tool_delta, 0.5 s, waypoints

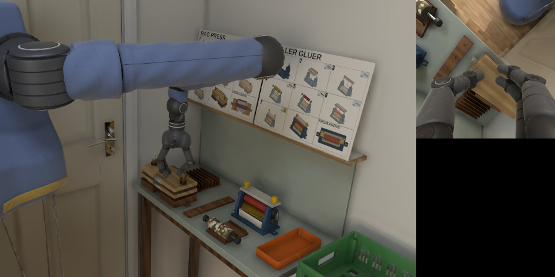R -86 696 1482, 1 100 0, -98 1 21, 24, tips 0 -13 170, 15 33 179, -15 33 178. Base. Camera 837, 2 35 94, 100 -5 0

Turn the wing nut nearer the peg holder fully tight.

R551476422509473500554t500462506i500518500m500518500 B500500500
